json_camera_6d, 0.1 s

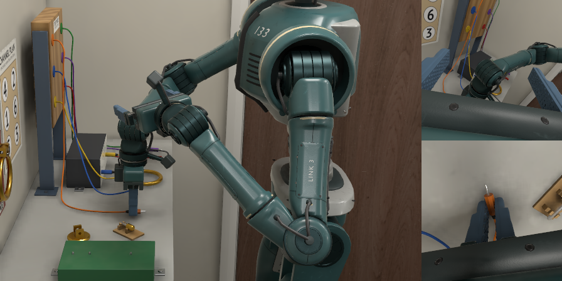R -189 167 1709, -5 94 33, 9 33 -94, 11. L -139 -79 1481, -47 -25 85, 87 -29 39, 110. Base. Camera 763, 4 -94 -34
{"right": {"position": [-0.189, 0.167, 1.709], "rotation": [0.994, 0.014, 0.105, 0.095, 0.332, -0.939], "gripper": 0.011}, "left": {"position": [-0.139, -0.079, 1.481], "rotation": [-0.150, -0.922, -0.356, 0.871, -0.294, 0.394], "gripper": 0.110}, "base": [0.000, 0.000, 0.000]}

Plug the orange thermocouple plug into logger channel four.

{"right": {"position": [-0.189, 0.145, 1.707], "rotation": [0.958, -0.052, 0.282, 0.283, 0.326, -0.902], "gripper": 0.000}, "left": {"position": [-0.139, -0.079, 1.481], "rotation": [-0.150, -0.922, -0.356, 0.871, -0.294, 0.394], "gripper": 0.110}, "base": [0.000, 0.000, 0.000]}
